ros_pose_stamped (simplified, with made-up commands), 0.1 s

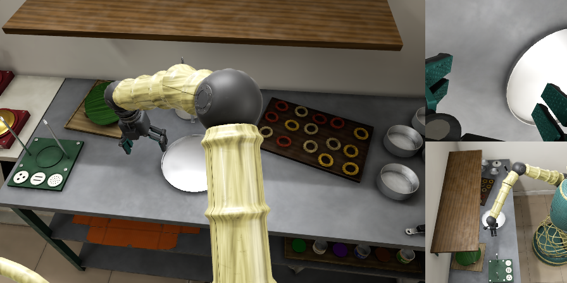R 754 142 76, -3 -16 -99, 6 -99 16, 112. Base. Camera 106 -189 958, 61 10 -78, 12 -99 -4
pose: {position: {x: 0.7544, y: 0.1420, z: 0.0761}, orientation: {x: 0.996, y: 0.027, z: -0.017, w: 0.081}}
gripper: {position: 0.1119}
base: {forward: 0.0000, left: 0.0000, turn_left: 0.000}

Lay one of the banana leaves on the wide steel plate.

pose: {position: {x: 0.7723, y: 0.1869, z: 0.0796}, orientation: {x: 0.999, y: -0.020, z: 0.010, w: 0.037}}
